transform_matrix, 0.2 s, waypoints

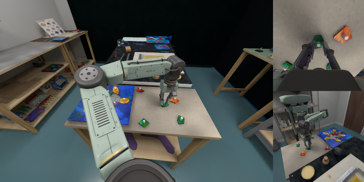R 674 -132 36, 0 0 -100, 17 -98 0, 27. Base. Camera 240 7 495, 74 6 -67, 9 -100 0
matrix: 0.985 0.174 -0.001 0.674 0.174 -0.985 0.000 -0.132 -0.001 0.000 -1.000 0.036; gripper: 0.027
base: 0.000 0.000 0.000

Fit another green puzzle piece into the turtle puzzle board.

matrix: 0.985 0.174 0.000 0.674 0.174 -0.985 -0.001 -0.132 0.000 0.001 -1.000 0.030; gripper: 0.008
